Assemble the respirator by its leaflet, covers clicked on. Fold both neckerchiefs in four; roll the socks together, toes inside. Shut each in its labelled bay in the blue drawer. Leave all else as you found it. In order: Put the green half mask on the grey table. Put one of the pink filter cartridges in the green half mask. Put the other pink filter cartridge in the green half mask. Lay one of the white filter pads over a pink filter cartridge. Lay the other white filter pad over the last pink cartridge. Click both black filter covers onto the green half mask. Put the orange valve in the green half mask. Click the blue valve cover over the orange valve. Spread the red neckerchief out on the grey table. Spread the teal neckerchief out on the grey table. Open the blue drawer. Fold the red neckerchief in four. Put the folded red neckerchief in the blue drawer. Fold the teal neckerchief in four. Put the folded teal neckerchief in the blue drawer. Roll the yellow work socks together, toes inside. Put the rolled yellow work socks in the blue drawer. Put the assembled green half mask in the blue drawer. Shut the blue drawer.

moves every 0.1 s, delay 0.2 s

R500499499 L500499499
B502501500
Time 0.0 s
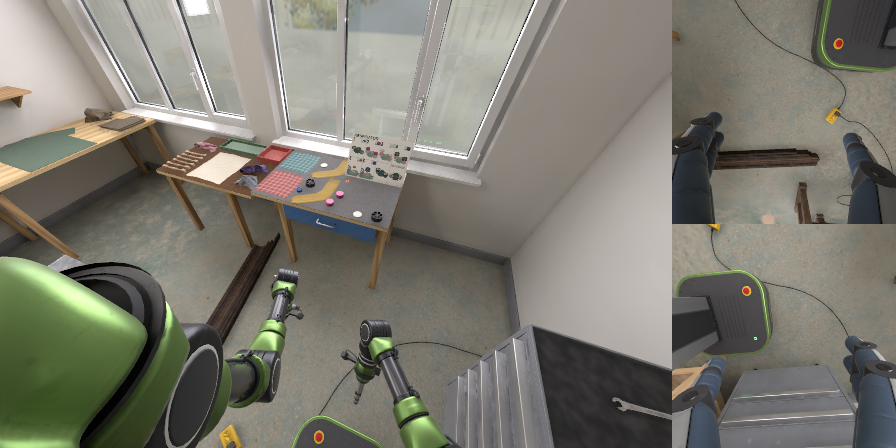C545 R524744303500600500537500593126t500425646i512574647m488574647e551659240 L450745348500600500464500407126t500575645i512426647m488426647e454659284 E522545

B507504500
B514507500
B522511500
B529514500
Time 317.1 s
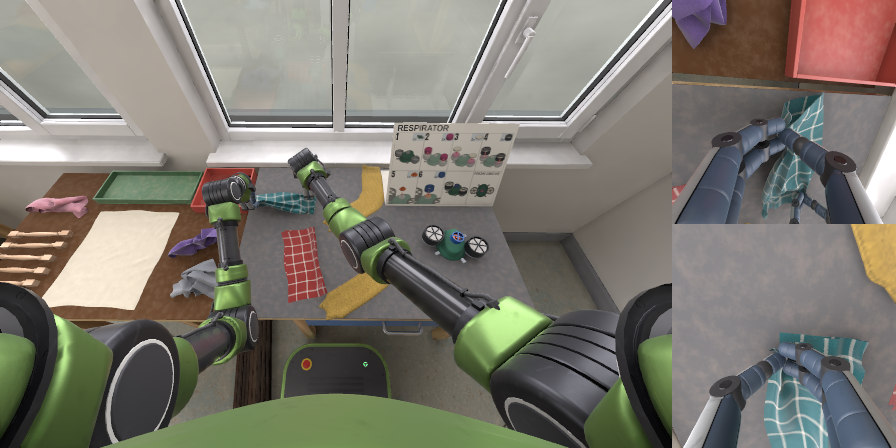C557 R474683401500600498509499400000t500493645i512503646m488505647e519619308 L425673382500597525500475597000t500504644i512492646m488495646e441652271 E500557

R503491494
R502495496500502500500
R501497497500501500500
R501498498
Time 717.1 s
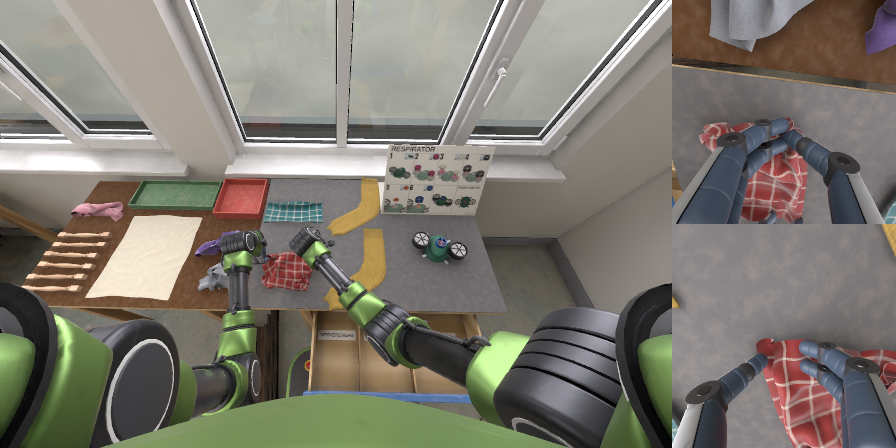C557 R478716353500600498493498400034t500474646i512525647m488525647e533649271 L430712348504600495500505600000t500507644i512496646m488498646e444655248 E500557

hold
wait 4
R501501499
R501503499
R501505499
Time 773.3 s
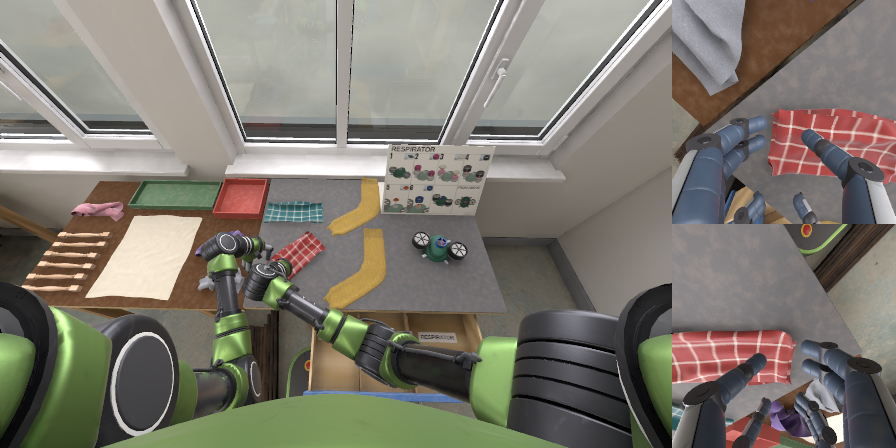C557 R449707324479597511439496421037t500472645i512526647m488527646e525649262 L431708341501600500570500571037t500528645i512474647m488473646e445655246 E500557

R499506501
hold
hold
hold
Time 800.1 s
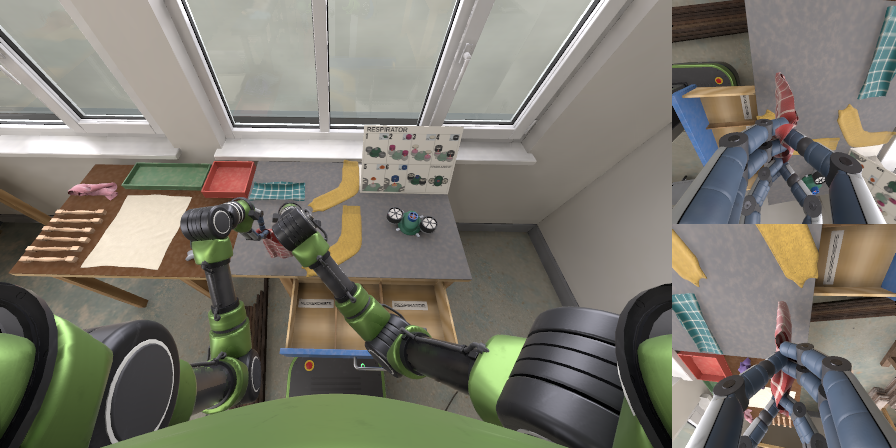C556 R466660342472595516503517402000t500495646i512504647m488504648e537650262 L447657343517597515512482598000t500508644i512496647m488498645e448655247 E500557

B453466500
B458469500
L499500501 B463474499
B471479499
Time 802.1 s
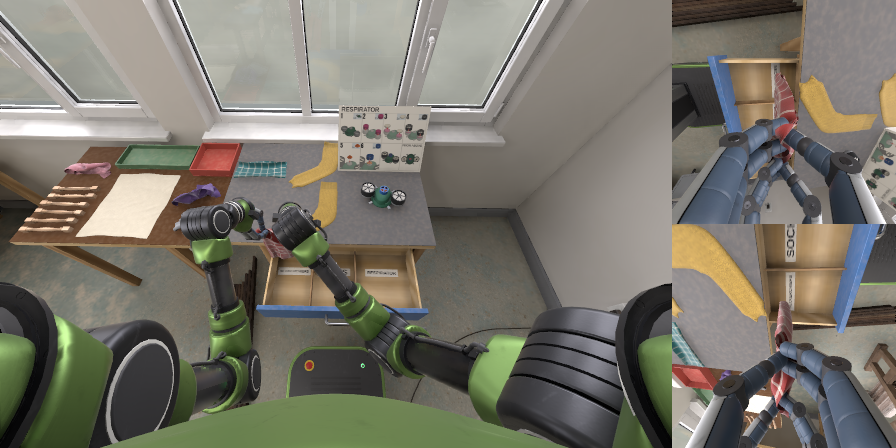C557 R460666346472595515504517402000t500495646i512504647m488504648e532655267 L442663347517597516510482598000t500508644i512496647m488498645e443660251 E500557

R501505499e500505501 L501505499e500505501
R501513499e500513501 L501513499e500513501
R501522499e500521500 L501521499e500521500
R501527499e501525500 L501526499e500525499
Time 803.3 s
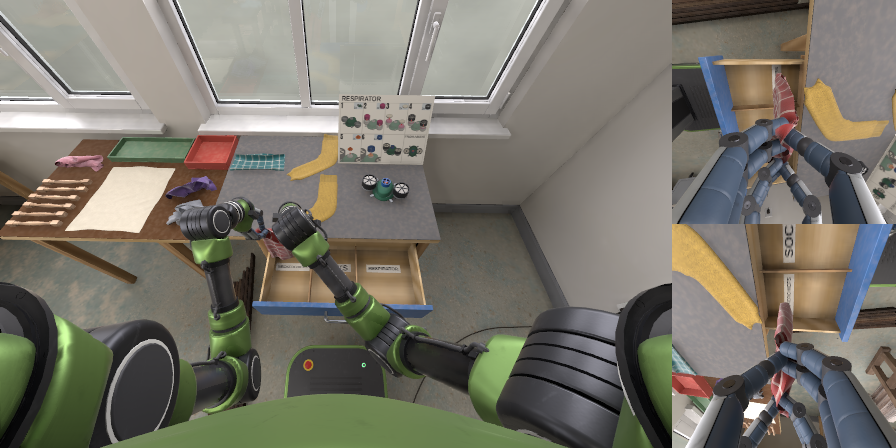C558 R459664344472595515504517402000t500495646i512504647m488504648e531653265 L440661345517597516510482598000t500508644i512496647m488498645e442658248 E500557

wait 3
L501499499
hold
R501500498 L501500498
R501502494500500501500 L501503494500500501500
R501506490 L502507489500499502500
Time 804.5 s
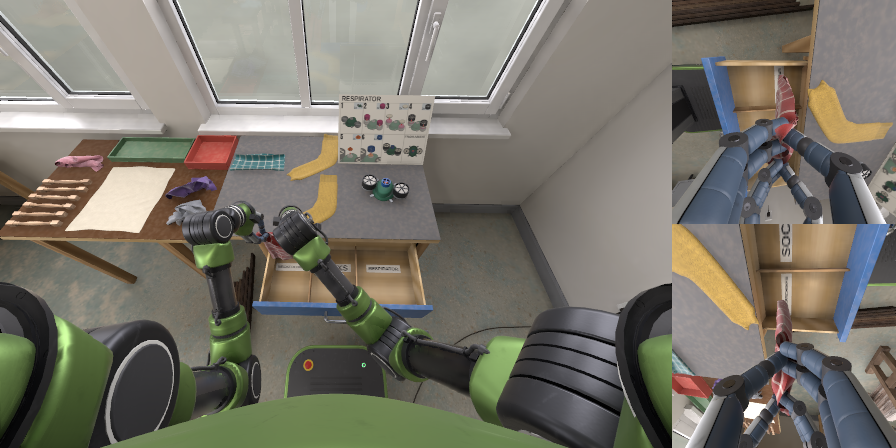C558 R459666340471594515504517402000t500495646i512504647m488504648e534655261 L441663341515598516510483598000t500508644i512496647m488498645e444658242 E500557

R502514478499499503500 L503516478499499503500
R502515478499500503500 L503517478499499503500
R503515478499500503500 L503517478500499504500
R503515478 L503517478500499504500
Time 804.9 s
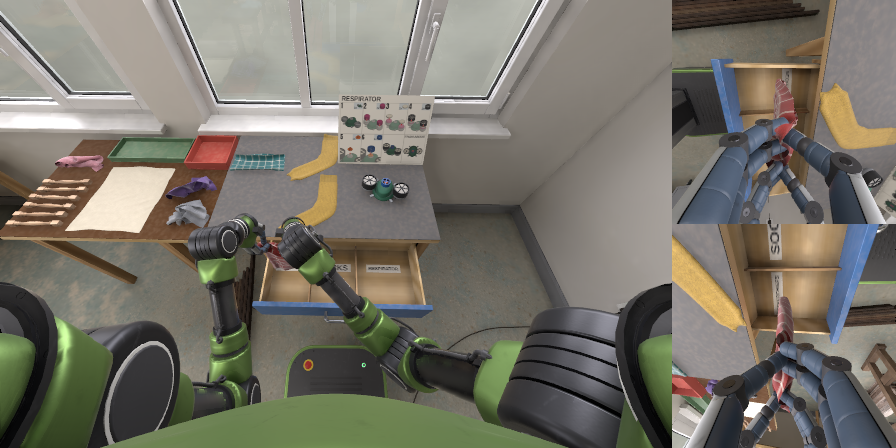C558 R460671334467593514504516401000t500495646i512504647m488504648e539657256 L441669334512598515509484598000t500508644i512496647m488498645e445658232 E500557

R503515478500499502500 L503516478500499503500
R502515479500499502500 L502516478499499502500
R501515479499500502500 L501517478
R500516479 L501517479
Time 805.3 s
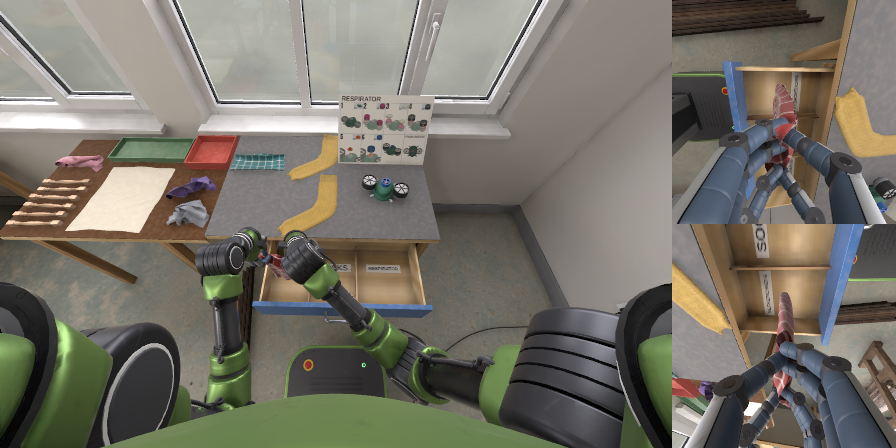C558 R460676327465593513504516401000t500495646i512504647m488504648e545658251 L442675327508599515509484598000t500508644i512496647m488498645e446656221 E500557

R500516479 L500517479
R500517479 L500516479499500501500
R500517479499500500500 L500516479
R500517480 L500516480
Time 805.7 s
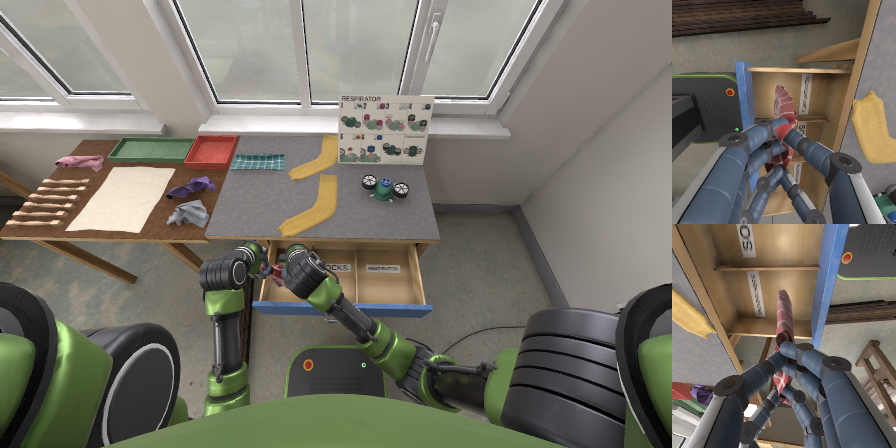C558 R460682320464592513504515401000t500495646i512504647m488504648e549658247 L442681320507599514508485599000t500508644i512496647m488498645e447653212 E500557

R500516482 L500516482
R500515485 L500515486
R500512489 L500513489
R500509493 L500509492
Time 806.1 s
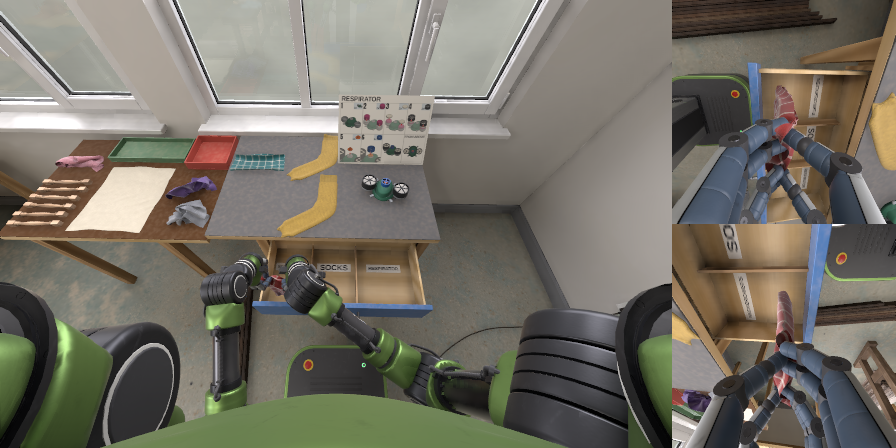C558 R460688314464592512504514401000t500495646i512504647m488504648e552659245 L442686314506599513508486599000t500508644i512496647m488498645e448650205 E500557

L500505495
R501502498
hold
hold
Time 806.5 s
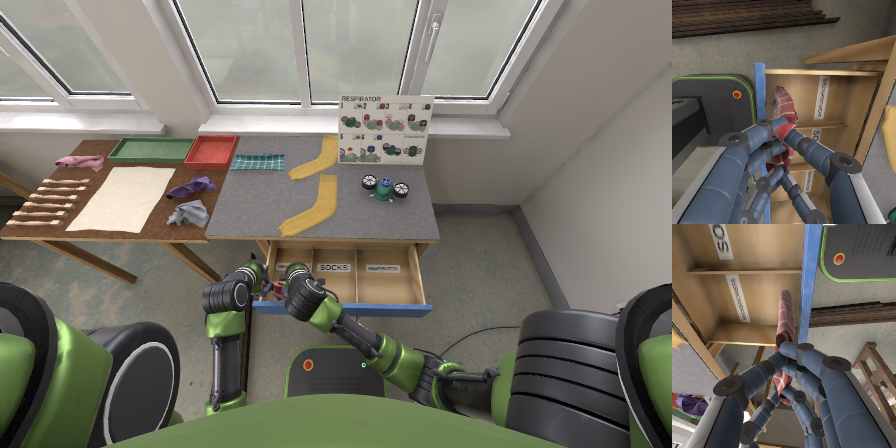C558 R460691311464592512504514401000t500495646i512504647m488504648e553659244 L442689312506599514508486599000t500508644i512496647m488498645e449648202 E500557

hold
hold
hold
hold
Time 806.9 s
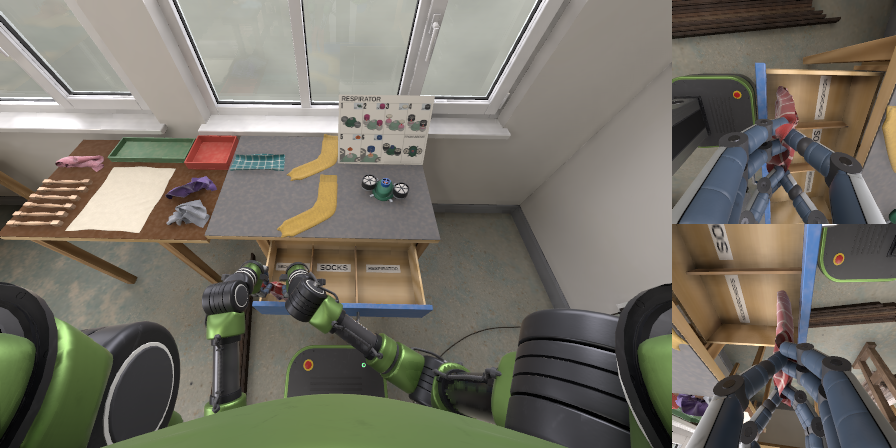C558 R460691311464592512504514401000t500495646i512504647m488504648e554659244 L442690312506599514508486599000t500508644i512496647m488498645e449648202 E500557

hold
hold
hold
hold
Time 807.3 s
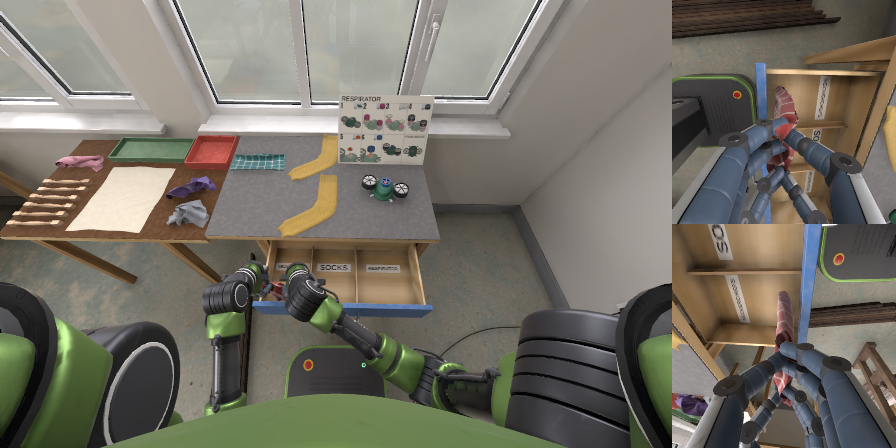C558 R460691311464592512504514401000t500495646i512504647m488504648e554659244 L442690312506599514508486599000t500508644i512496647m488498645e449648202 E500557

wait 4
R500504501500499500500 L500503502
R500508503 L500508504
R500512507 L500512509
R500513511 L500513512500499499500
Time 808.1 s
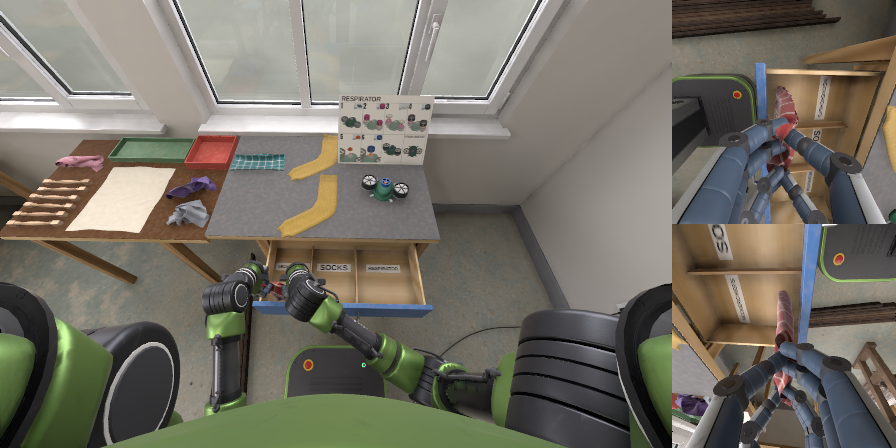C558 R460691312464592512504514401000t500495646i512504647m488504648e553659244 L442690312506599514508486599000t500508644i512496647m488498645e449649203 E500557

R501514515501500500500 L501513515501499499500
R501514517502500500500 L501514517
R501514518 L501515518502500500500
R501514518503500500500 L501514518503500500500
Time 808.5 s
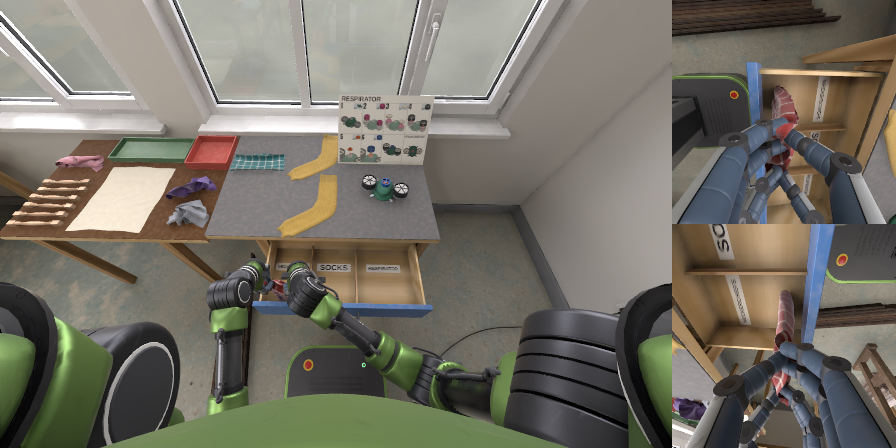C558 R460696316464593512504514401000t500495646i512504647m488504648e552659245 L442695316507599514507486599000t500508644i512496647m488498645e448651207 E500557

R501514518 L501514518503500500500
R501515517503500501500 L501515517503500500500
R501515517503500501500 L501515517503500500500
R501516517503500500500 L501515517503500500500
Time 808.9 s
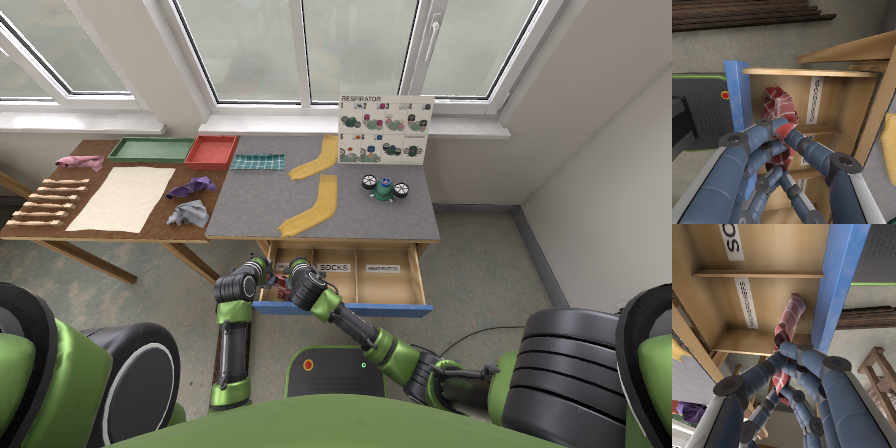C558 R460701322464592514505517402000t500495646i512504647m488504648e550658246 L442700323507598516507483598000t500508644i512496647m488498645e447653211 E500557

R501515517503500500500 L501515518503500500500
R501515518503500500500 L501515518503500500500
R501514518503500500500 L501515518503500500500
R501515517503500500500 L501514517503500500500
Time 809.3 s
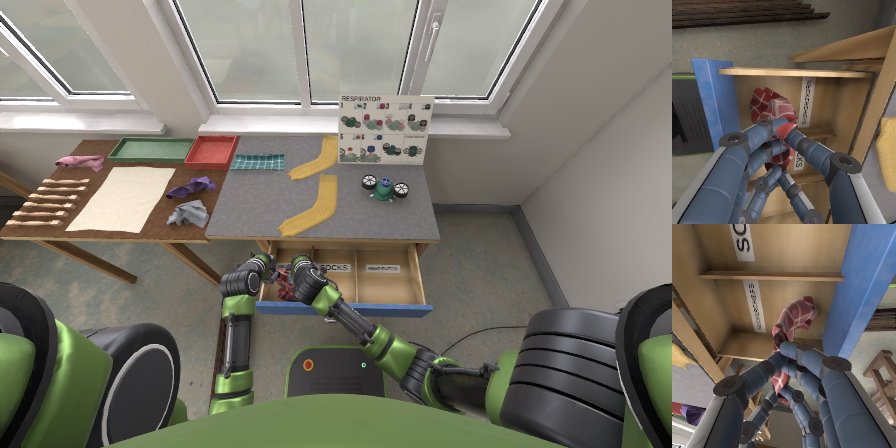C558 R460706328464592517505520402000t500495646i512504647m488504648e549658248 L442705329507598519508480598000t500508644i512496647m488498645e446654216 E500557

R502515517503500500500 L501515517503500500500
R501515517503500501500 L501515517503500500500
R501515517504500501500 L501515517503500500500
R501515517 L501514517504500500500
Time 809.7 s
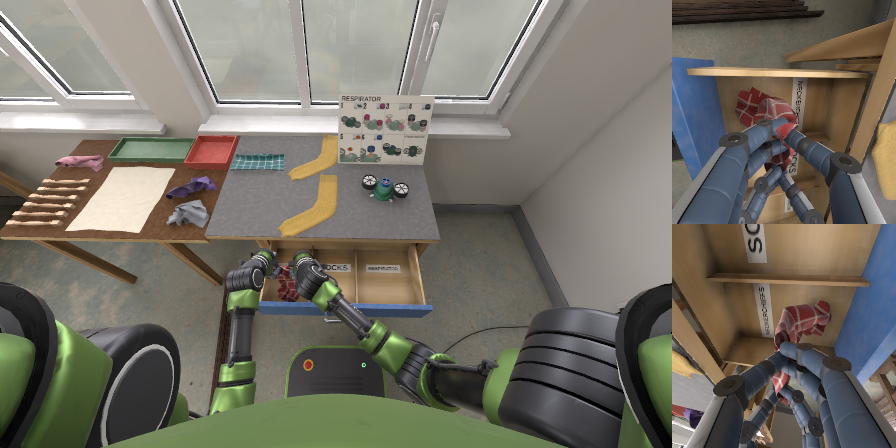C558 R460712335463591520505523403000t500495646i512504647m488504648e546658250 L442711336507597523508477597000t500508644i512496647m488498645e445655220 E500557

R501515517504500500500 L501515517504500499500
R501514517504500500500 L501515517504500499500
R501515517504500500500 L500515517504500500500
R501515517503500500500 L501515517504500500500
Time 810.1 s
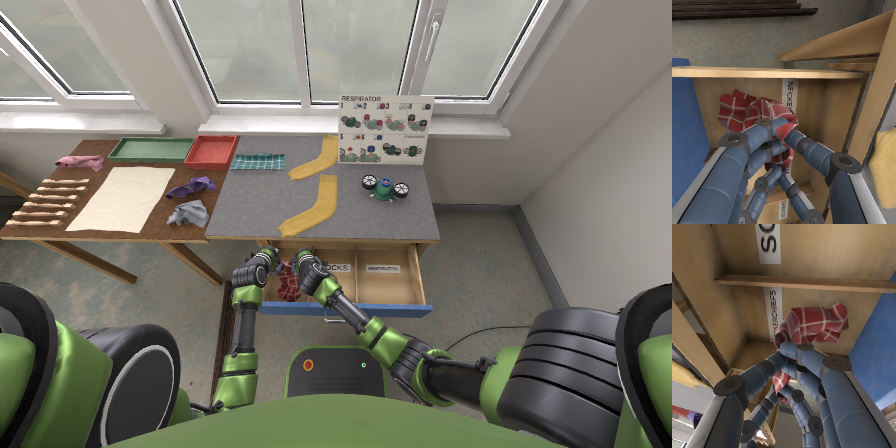C558 R461718341463590524505527404000t500495646i512504647m488504648e544658253 L443717342508596527507473596000t500508644i512496647m488498645e445657225 E500557

R501514517503500500500 L501514517
R501514517503500500500 L501514516503500500500
R501513516504500501500 L500513516503500500500
R501512514 L501512513503500500500
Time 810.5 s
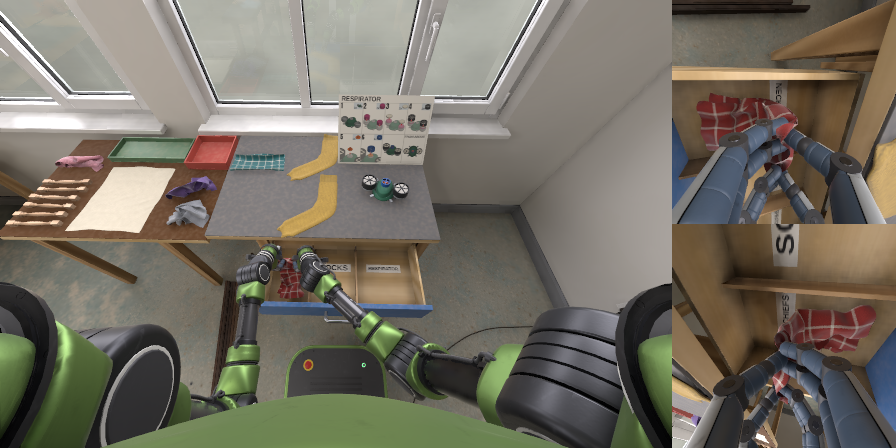C558 R461722347463589526505530405000t500495646i512504647m488504648e541657256 L443721348508595530508470595000t500508644i512496647m488498645e444658230 E500557

R501510511503500500500 L501509511503500500500
R501507508 L501507508
R501504504
L500501502
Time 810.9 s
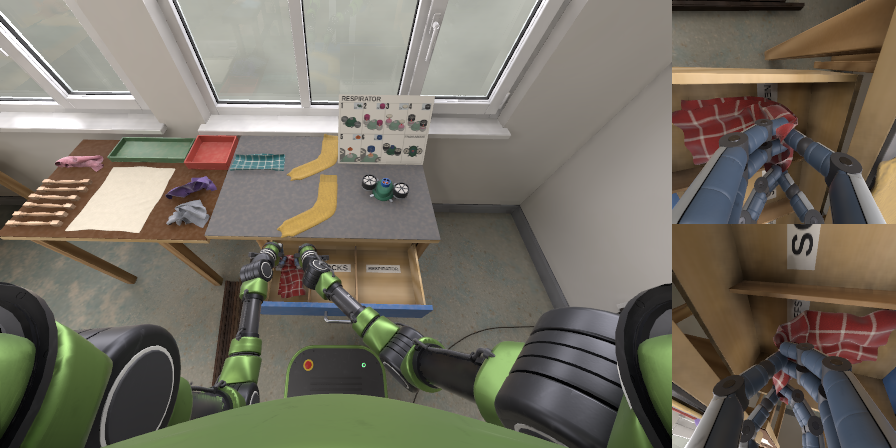C558 R461726352463588529505533406000t500495646i512504647m488504648e539656259 L443725352508594533508467594000t500508644i512496647m488498645e444658234 E500557

hold
hold
hold
hold
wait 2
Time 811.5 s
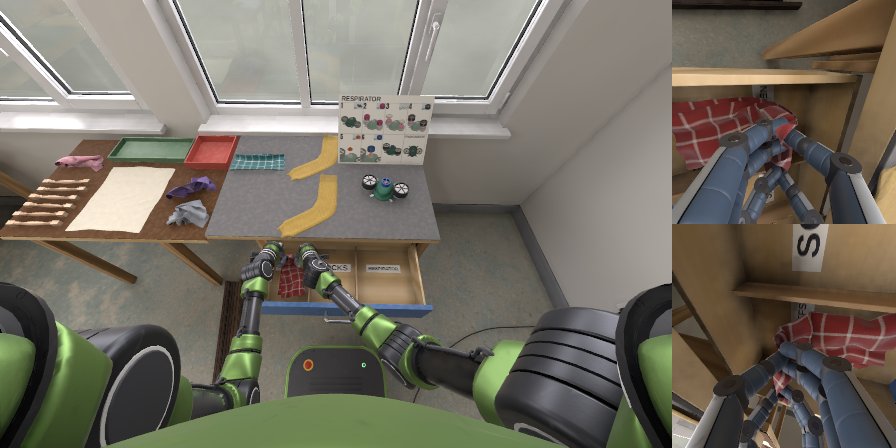C558 R461727352463588530505534406000t500495646i512504647m488504648e538656260 L443726353508594533508466594000t500508644i512496647m488498645e444658235 E500557

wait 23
R501499497 L501499497
R501499494 L501499494
R501499490499500500500 L501499490
R501499487 L501499487499500500500
R501499485 L501499485
R501499485499501501500 L501499484498500500500
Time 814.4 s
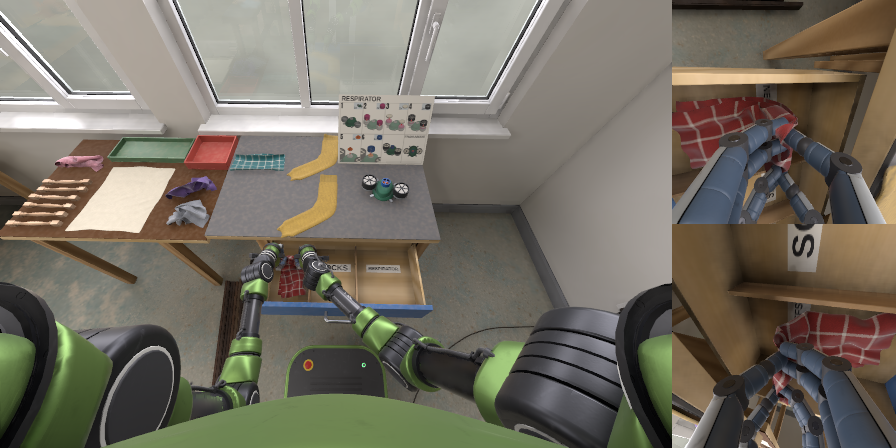C558 R461727350463588529505533406000t500495646i512504647m488504648e540656258 L443726351508594533508467594000t500508644i512496647m488498645e444658232 E500557

R501499485498501501500 L501499484
R501500485 L501500484
R501502485498500500500 L501502484498500500500
R500503485 L500504484
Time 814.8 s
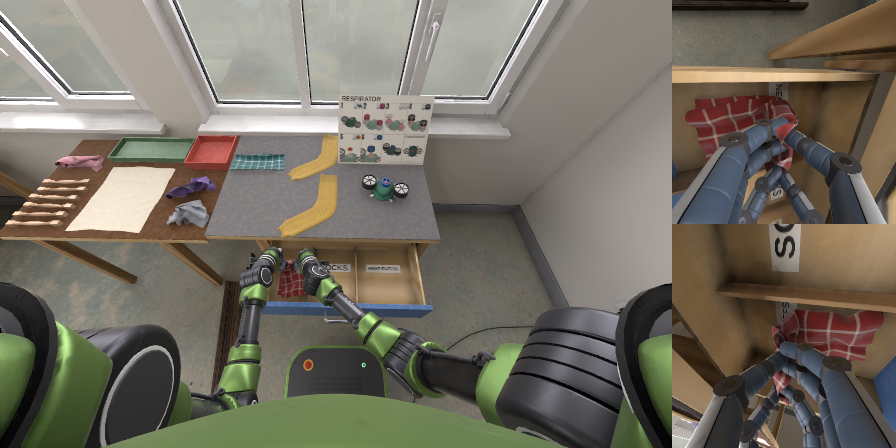C558 R461727345463588528503531405000t500495646i512504647m488504648e542657255 L443726345508595531508468595000t500508644i512496647m488498645e445657228 E500557

R500506486498500500500 L500506485497500501500
R500507486497500500500 L500507485
R500507487 L500507486498500501500
R500507486498500500500 L500507485498500500500
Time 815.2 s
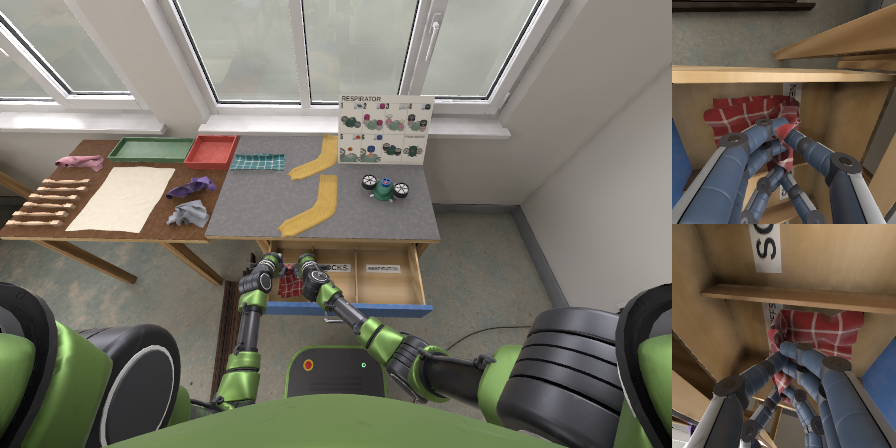C558 R461729340463589526503529404000t500495646i512504647m488504648e543657254 L443728340508596529508471595000t500508644i512496647m488498645e445657225 E500557

R500507486498500500500 L500507485498500500500
R500508487498499500500 L500508486498500500500
R500509489498499500500 L500509488498500500500
R500511490498500500500 L500511489498500500500
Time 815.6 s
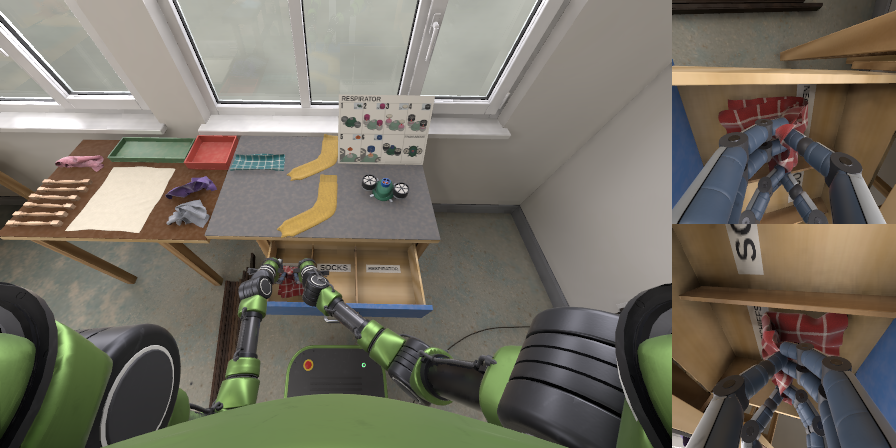C558 R461732336463590524504527404000t500495646i512504647m488504648e544658252 L443731336508596526508473596000t500508644i512496647m488498645e445656222 E500557

R500511490498500500500 L500512489498500500500
R500511490498500500500 L500513489498500500500
R500510491 L500512490
R500509492499500500500 L500510492499500501500
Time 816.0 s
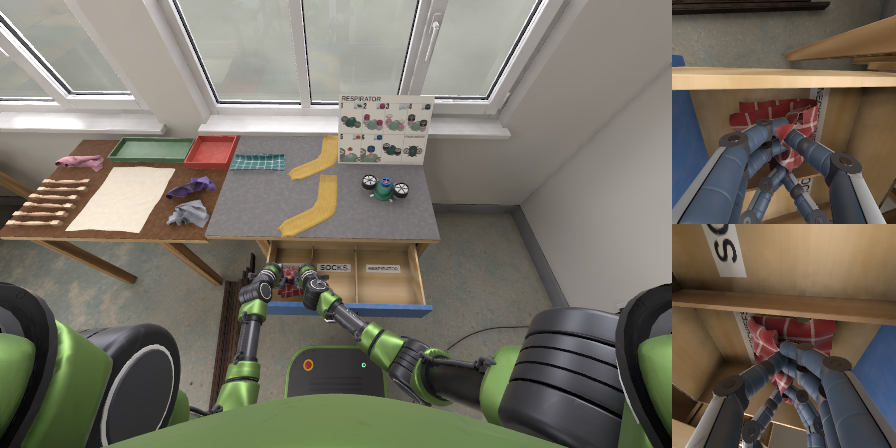C558 R461736332463590521504524403000t500495646i512504647m488504648e544658252 L443736332508597524508476597000t500508644i512496647m488498645e445656221 E500557

R500507494499500500500 L501507493
R500506495 L501506494499500500500
hold
hold
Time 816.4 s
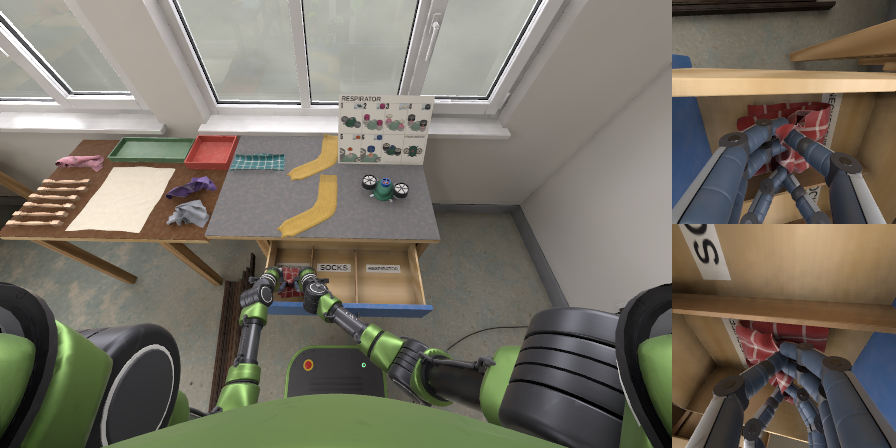C558 R461739331463591520504523403000t500495646i512504647m488504648e544658252 L443738330507597523508477597000t500508644i512496647m488498645e445655220 E500557

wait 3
R501500498t500511494i500493496m500490494 L500500498t500480489i500519489m500513492
R501501497t500498498i500504499m500503497 L500501497t500495496i500503496m500499498
R501503496t500483500i500517500m500517499 L500502496t500512501i500485499m500482501
R500503495t500478500i500520500m500520499 L500503496t500519502i500479500m500478502
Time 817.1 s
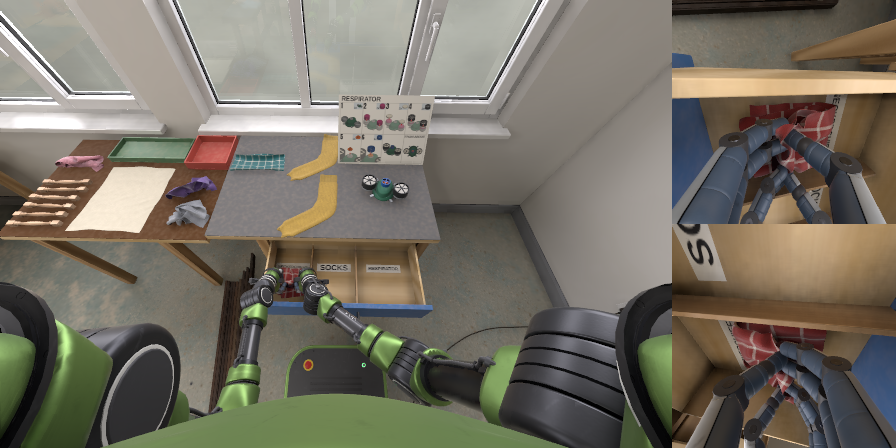C558 R461739330463591520504523403000t500495646i512505647m488504648e544658252 L443739329507597522508477597000t500508644i512496647m488498645e446655220 E500557

R500503495t500480501i500518500m500519500 L500503495t500521502i500477500m500477501
R500502495t500490500i500509500m500510500 L500503495t500511501i500487500m500488501
R500502495t500497500 L500502495i500495500m500495500
R500501495 L501501495
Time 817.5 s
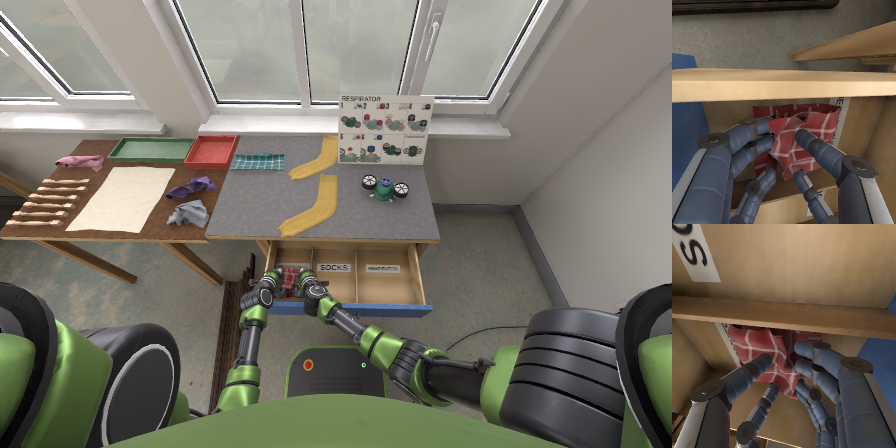C558 R461740329463591520504523403032t500474645i512524646m488523647e544658252 L443740328507597522508477597033t500526645i512476647m488476646e446655220 E500557

R501500495 L501500495i500501500
R501500495 L501499495
R501500496 L500499496
R500499496 L500499496
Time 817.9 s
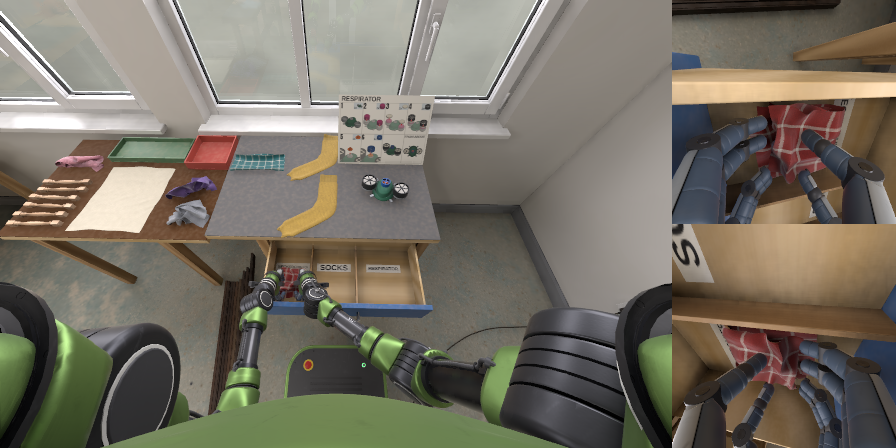C558 R461741327463591520504523403035t500473645i512525646m488525647e544658251 L443740327507597522508477597037t500528645i512474647m488474647e446655218 E500557

R500499497 L500500496
R500498497 L500499497
R500494498499500500500 L500494498500500501500
R500488499 L500488499
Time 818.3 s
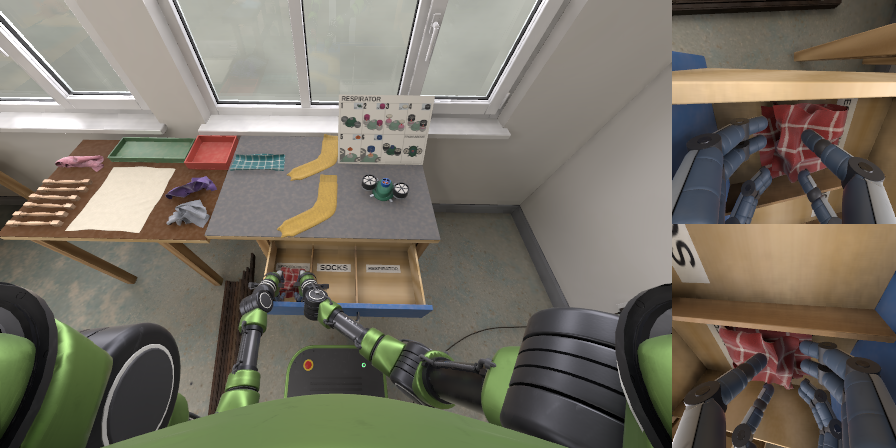C558 R461741326463591520504523403036t500473645i512525646m488525647e545658251 L443741325507597522508477597036t500528645i512474646m488474647e446655218 E500557

R500482500 L501482499
R501477499 L501477499
R501474499 L501474499
R501472499500500499500 L500472500499500500500
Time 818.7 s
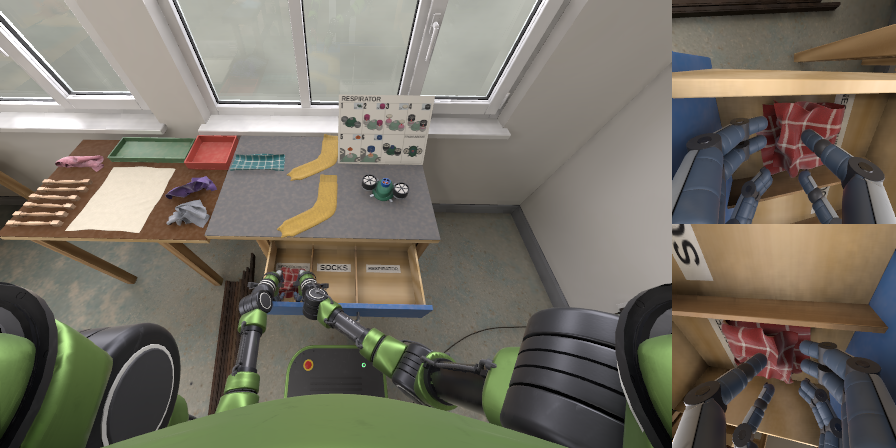C558 R461737326463591519504522403036t500473645i512525646m488525647e546658249 L443736325507597522508477597036t500528645i512474646m488474647e446654216 E500557

R503471502499501498500 L499471502499501500500
R506471503498503497500 L497470504498502499500
R510471505498504496500 L495471505498504499500
R512471506497505495500 L494470507497505499500
